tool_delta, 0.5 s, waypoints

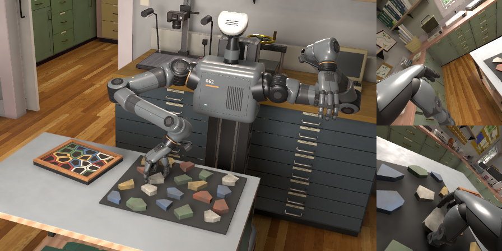R -71 962 1563, -1 100 -1, -91 -2 -41, 43, tips 17 6 123, 27 87 125, 6 44 75, -13 40 67. L 508 606 1493, 0 100 0, 1 0 100, 96, tips 17 13 122, 29 -106 123, 6 -107 125, -18 -107 121. Base. Camera 990, 3 42 91, 100 -6 0

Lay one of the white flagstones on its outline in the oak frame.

R500500496500500500482t500510500i500490499m500500495r500500495 L500500500 B500500500
